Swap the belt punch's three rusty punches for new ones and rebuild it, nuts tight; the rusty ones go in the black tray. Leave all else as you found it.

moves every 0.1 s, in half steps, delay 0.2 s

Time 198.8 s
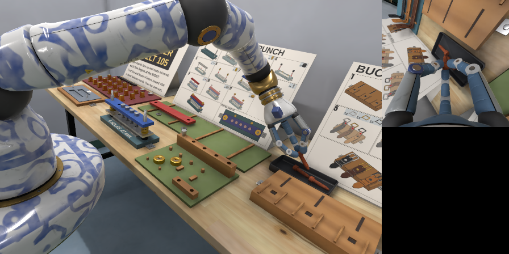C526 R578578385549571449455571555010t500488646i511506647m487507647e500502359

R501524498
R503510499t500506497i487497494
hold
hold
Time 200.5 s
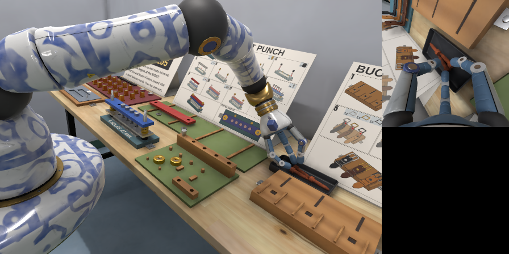C526 R577586385549571449455571555024t500481646i518510647m482510647e501506360

R494478506503502503500
R482454515509504505500e494474487
R460436524519508507500e489454477
R436434530526512511500e481440470
R412450532529516515500e481442465
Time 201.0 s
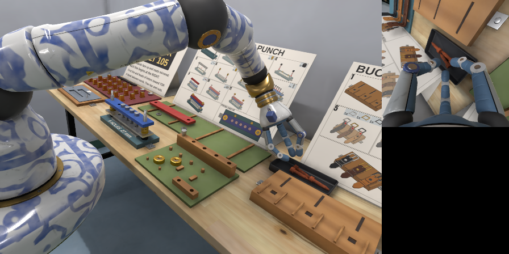C526 R574580388546575452455566560023t500481646i517510647m483510647e500503359

R396472530528518516500e480448461
R388484528530518517500e480452461
R388488528529518519500e480456461
R388488528527518520500e479462463
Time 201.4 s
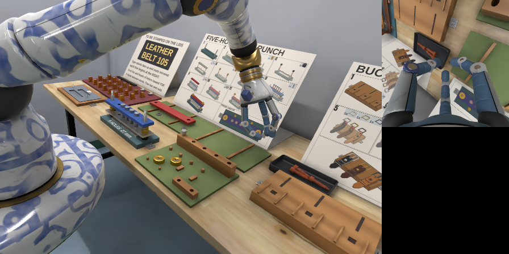C526 R554570395534587465458547577023t500481646i517510647m483510647e496490352

R388488528527520520500e481468465
R385488529528520523500e481472465
R388490528526520522500e482476466
R392492527523520523500e486480469
